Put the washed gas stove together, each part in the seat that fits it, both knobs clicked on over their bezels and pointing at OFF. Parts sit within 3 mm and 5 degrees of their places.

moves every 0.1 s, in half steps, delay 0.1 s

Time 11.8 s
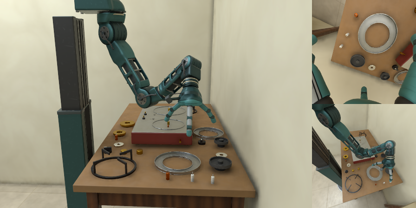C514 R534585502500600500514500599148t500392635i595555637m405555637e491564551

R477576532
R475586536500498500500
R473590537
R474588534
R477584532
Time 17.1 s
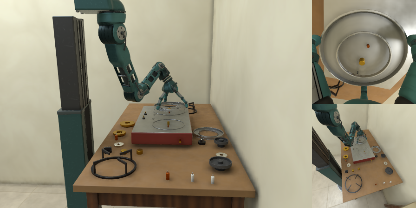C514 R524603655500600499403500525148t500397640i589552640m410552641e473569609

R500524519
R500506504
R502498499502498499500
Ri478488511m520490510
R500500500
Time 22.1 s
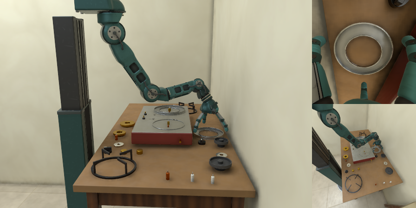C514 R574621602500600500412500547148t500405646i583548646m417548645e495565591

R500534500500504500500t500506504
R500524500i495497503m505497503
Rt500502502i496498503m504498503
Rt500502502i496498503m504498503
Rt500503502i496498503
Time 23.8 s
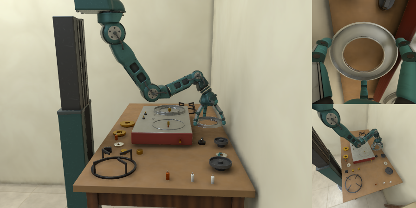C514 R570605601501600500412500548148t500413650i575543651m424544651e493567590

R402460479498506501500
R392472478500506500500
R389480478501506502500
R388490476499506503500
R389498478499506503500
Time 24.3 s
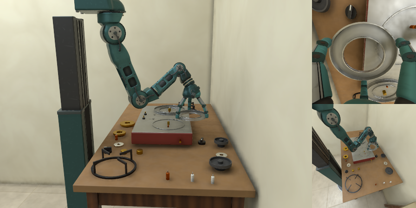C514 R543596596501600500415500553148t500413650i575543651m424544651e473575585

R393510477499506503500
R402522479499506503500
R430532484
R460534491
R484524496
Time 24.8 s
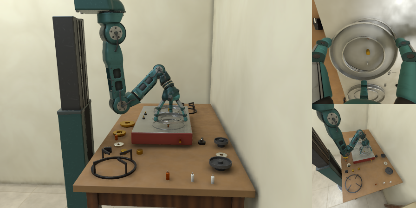C514 R519601591500600500417500556148t500413650i575543651m424544651e453578577

hold
hold
hold
hold
R500504500
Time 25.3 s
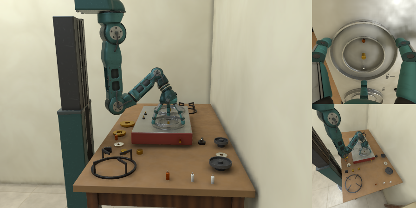C514 R518603591500600500417500556148t500413650i575543651m424544651e452578577

R500508500
R501510502
R501510502
R500510500
R499510498
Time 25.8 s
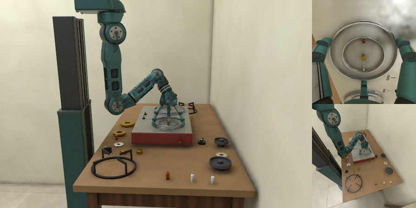C514 R518605591500600500417500556148t500413650i575543651m424544651e451578576

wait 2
Rt500514504i481489506m517490506
R500500500t500504502i494496503m506497503
Rt500499500i501500500m499500500
Rt500499499i501501499m499501499
Rt500499499i501501499m499501499
R500498500t500498498i502501498m498501498
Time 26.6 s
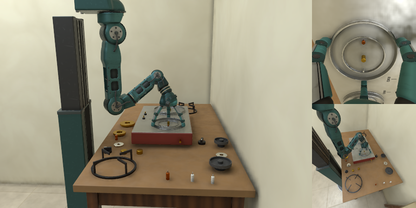C514 R518606591500600500417500556148t500410649i577544650m422545649e450578576

R500484500t500494496i505503496m495503496
R501472497t500493496i506503496m494503496
R502470487500502500500t500496498m497502498
R504472475500506500500t500507505i498499502m503498502
R508478455500508500500t500514507i491495506m509495506
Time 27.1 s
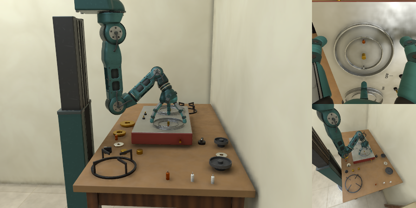C514 R519599587500600500419500558148t500408648i581547647m419547647e453578577

R512486437500510500500t500515506i489493506m511494506
R512492423500510500500i488493504m510494505
R511496417500512500500i490494502m509495502
R513498416497512499500i490494500m510494501
R513502416497512499500t500502500i490494500m510494500
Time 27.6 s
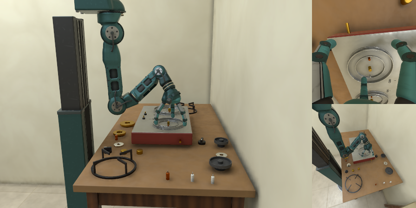C514 R522598566500600500425500566136t500421653i564537653m435538653e455578577

R514504417499512498500t500504500i491495500m510494500
R514504417500514500500t500510500i490494500m510495500
R513504416498514501500t500510500i490494500m510494500
R514506415497512499500t500510500i490494500m510494500
R513508416497512499500t500508500i490494500m510494500
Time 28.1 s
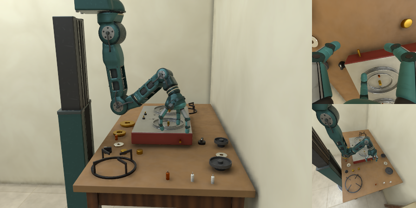C514 R526599543500600500434500575105t500433653i549528653m449529653e461578575

R513508416499512498500t500508500i490494500m510494500
R514508417500512500500t500509500i490494500m510494500
R513510416498514501500t500509500i490494500m510494500
R514510417497512499500t500510500i490494500m510494500
R514510417499512498500t500510500i489494500m511494500
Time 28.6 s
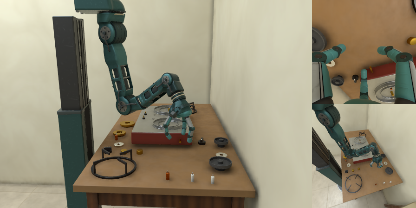C514 R529602523500600500442499581077t500445653i536521653m462522653e469576567

R514512417500512500500t500510500i489494500m511494500
R513512416498512501500t500512500i489494500m511494500
R513514416497514499500t500512500i489494500m511494500
R512514418497514499500t500512500i495497500m510494500
R512516418499512498500t500513500i495497500m505497500
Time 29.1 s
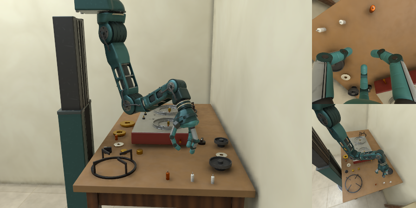C514 R532606499500600501453499588040t500465653i522512653m479512653e477572556

R512518418499512498500t500513500m504498500
R512520423498512501500i499499499m502499499
R512522430498510501500t500504498i492496497m507496497
R509522448499508498500t500503500i499499500m501500500
R506518466t500504499i497498499m503498499
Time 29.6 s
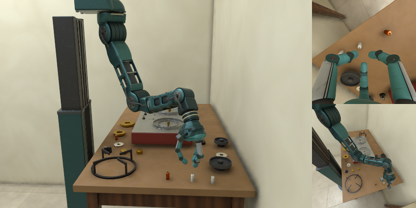C514 R535611482500600501461499592024t500475652i516509651m484509651e484565545

R501510483497502499500t500510497i492495496m509495496
Rt500501500i502501500m498501500
Rt500499501m496502501
Ri506503503
R501502502t500499501
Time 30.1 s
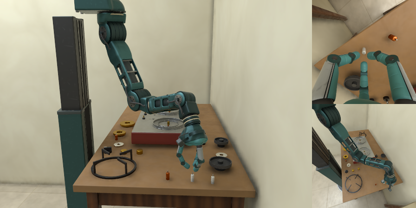C514 R535612480500600500462500592024t500479652i517510652m483510652e484565544

R500512500m499501501
R498524501
R498534501
R500538500t500503500i498499500m502499500
R500534500t500505500i496497500m504497500
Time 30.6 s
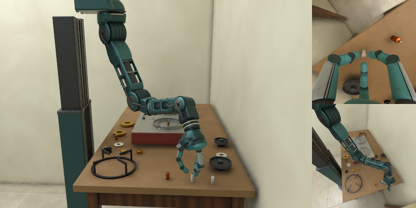C514 R535620480500600500461500592024t500480653i518510653m482510652e484565544

R500524500t500505500
R500514500t500505500i495497500m504497500
Rt500505500i495497500m505497500
Rt500505500i495497500
Rt500505500i495497500m505497500
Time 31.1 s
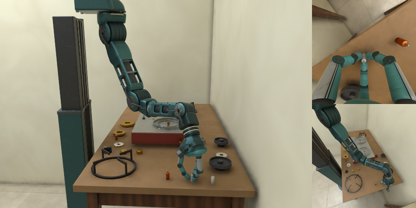C514 R535622480500600500461500592010t500487653i511507653m488507653e483565544

Rt500501500i497498500m501500500
Rt500503498i495497497m505497497
Rt500507496i491495494m509495494
hold
R500496500t500505497i494496496m507496496
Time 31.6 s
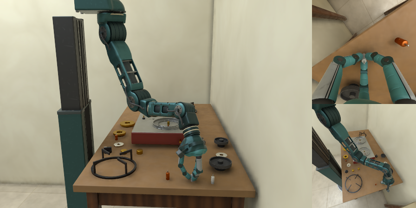C514 R535622480500600500461500592007t500488652i510506652m489506652e483565544

R500484504
R498470513500498500500
R495462538500494500500i493496496
R491460563500488500500
R489462583500484500500t500506498i492495496m508495496
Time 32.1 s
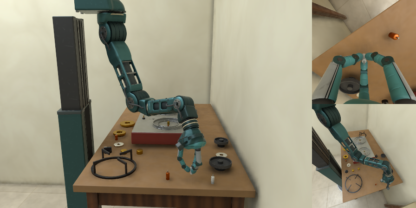C514 R534615487500600499457501590008t500488652i510506652m489506652e481568550

R487466596501480502500t500507497i491495495m509495495
R486468601503480501500
R487470603503480501500m509494495
R487474603501480502500
R485476604501478502500
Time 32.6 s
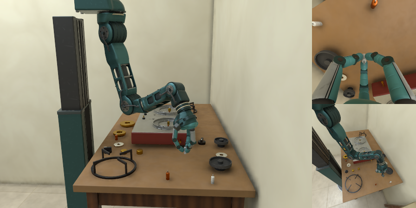C514 R530606516500600499440501580007t500488652i510506652m489506652e471575564

R485476604503478501500
R488478605503480501500
R488480605502480499500
R486482606502478499500
R486482606501478502500
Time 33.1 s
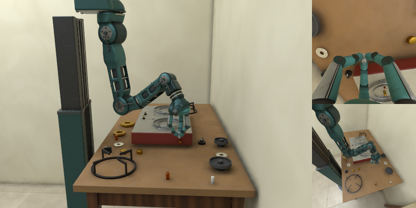C514 R527600544501600499426501567007t500488652i510506652m489506652e461578574

R488482605501480502500
R487484608503480501500
R487486608503480501500
R488488605503478501500
R487490608501478502500
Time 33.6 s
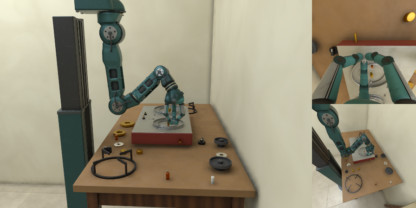C514 R523596572500600499414500551007t500488652i510506652m489506652e456578577

R487494608501480502500
R487496608502480499500
R488502600502480499500
R490510589503482501500
R494520564503488501500
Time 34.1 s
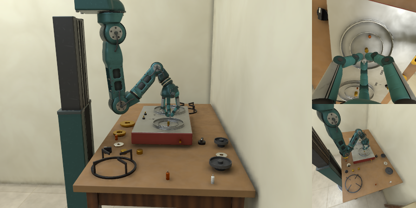C514 R520596597500600499407501537007t500488652i510506652m489506652e456578579

R496524537501492502500
R498518515
hold
hold
hold
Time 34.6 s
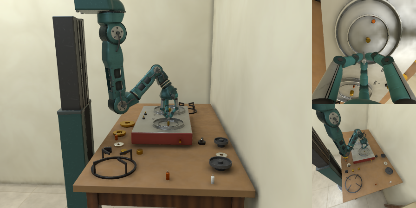C514 R519599602500600500406500533007t500488652i510506652m489506652e456578579

R500502500
R500506500
R500510500
R502510499
R500510500
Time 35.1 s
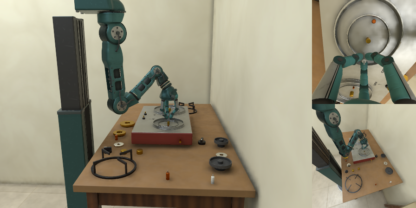C514 R519601602500600500406500533007t500488652i510506652m489506652e455578579

R500510500
R500512500
R500512500
R500508500
R500504500
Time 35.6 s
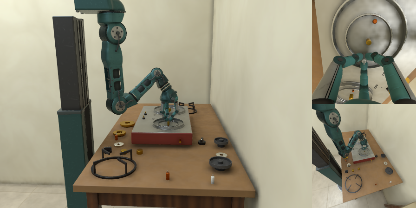C514 R519604602500600500406500533007t500488652i510506652m489506652e453578578

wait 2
R500500500t500504499i495497498m504497498
Rt500501500i499500500m501500500
Rt500499500i501500500m499500500
R500496500t500498500i501501500m499501500
R500478500t500497499i502501499m498501499
R502458496t500497499i503501499m498501499
R511456487500502500500t500497500i503502500m497502500
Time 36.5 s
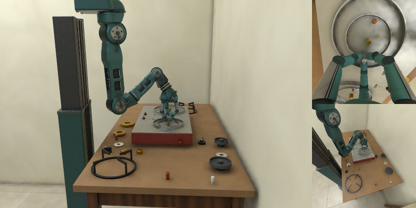C514 R519599601500600500406500533013t500485652i512507652m487508652e456578579

R521466473500504500500t500497500
R540480450500508500500t500493501i507504501m494504501
R558492429500510500500t500488500i511506500m490506500
R569502417500512500500t500483500i515509500m486508500
R572510413499514498500t500483500i516509500m485509500
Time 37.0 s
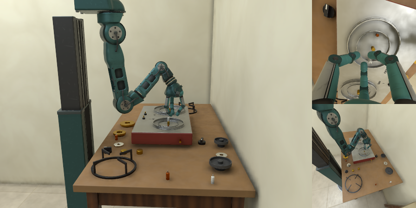C514 R531595587500600501408499540037t500473652i523513652m477513652e465577580

R572516413499514498500
R572520413499514498500
R570522414499512498500
R570524414499512498500
R570528414499514498500
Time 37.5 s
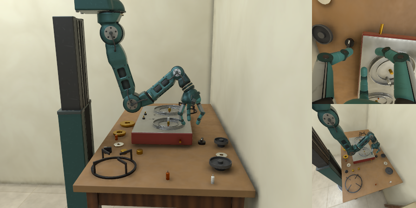C514 R550600564500600501414499551062t500461653i534520653m466519653e477574576

R571532416497514499500
R570536419499512498500
R568540418499512498500
R564544420499512498500
R561546427499512498500
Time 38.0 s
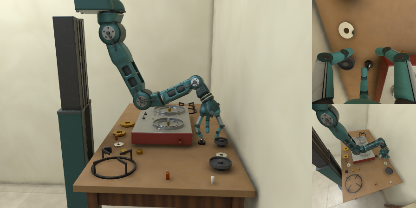C514 R568610541499600501421499561062t500461653i534520653m466519653e492568567

R549544445499510498500
R532540464
R516524484
R505508497
hold
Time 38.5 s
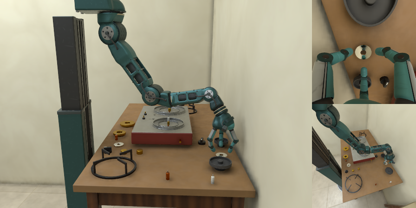C514 R575618532500600501424499565062t500461653i534520653m466519653e499563563

hold
hold
hold
R500514500500502500500
R500526500t500503500i497498500m503499500
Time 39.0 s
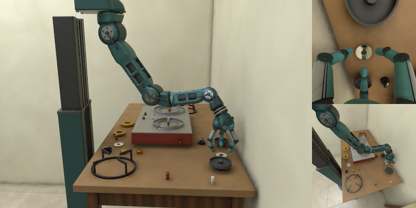C514 R575619532500600500424500565062t500461653i534520653m466519653e499563563

R500530500t500505500i495497500m504497500
R500524500t500505500
R500514500t500505500i495497500m504497500
Rt500505500i495497500m504497500
Rt500505500m504497500
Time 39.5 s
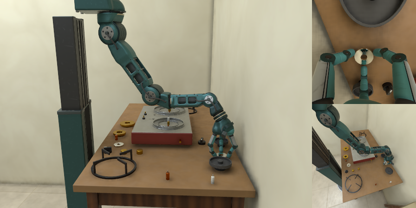C514 R575624532500600501424500565048t500468653i528516653m472516652e499563563

Rt500505500i495497500m504497500
Rt500505500i495497500m504497500
Rt500502500m505497500
Rt500505498i494497497m506497497
Rt500506498i493496497m507496497
Rt500508498i491495497m508495497
